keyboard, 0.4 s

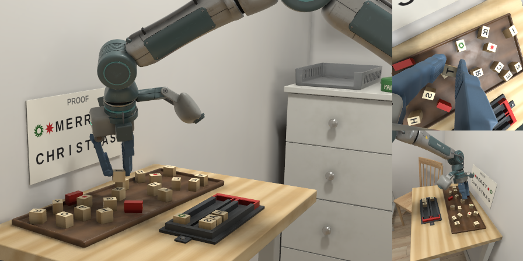R -150 325 1194, -1 93 38, 96 -10 26, 24. Camera 394, 0 20 98, 100 -1 0

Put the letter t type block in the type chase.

> d101 s65 k1 e20 x9
